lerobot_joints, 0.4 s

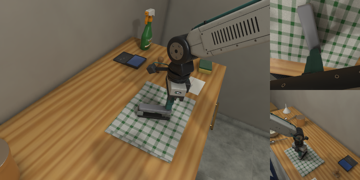R joints -21 14 115 0 50 -49, 707 146 63, 0 0 -100, 94 -35 0, 0. Camera 286 452 516, 72 -29 -62, -30 -95 10
{"j1.pos": -20.5, "j2.pos": 14.0, "j3.pos": 115.4, "j4.pos": -0.2, "j5.pos": 50.5, "j6.pos": -49.1, "grip.pos": 0}

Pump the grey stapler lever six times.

{"j1.pos": -20.4, "j2.pos": 15.7, "j3.pos": 116.6, "j4.pos": -0.2, "j5.pos": 47.8, "j6.pos": -49.2, "grip.pos": 0}
